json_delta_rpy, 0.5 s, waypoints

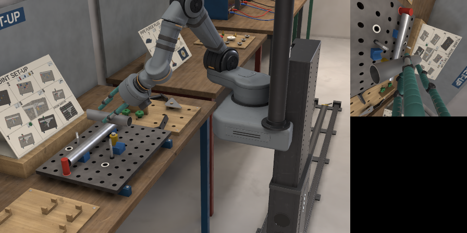R 547 203 212, 75 1 -66, 33 86 38, 46. Base. Camera -300 1414 917, 38 -81 -45, -91 -41 -4

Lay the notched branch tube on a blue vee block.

{"arm": {"position": {"x": -21.9, "y": -36.0, "z": 8.6}, "rotation": {"roll": 0.0, "pitch": 0.4, "yaw": -0.3}, "grip": 0.28}, "base": {"forward": 0.0, "left": -0.4, "turn_left": 0.0}}
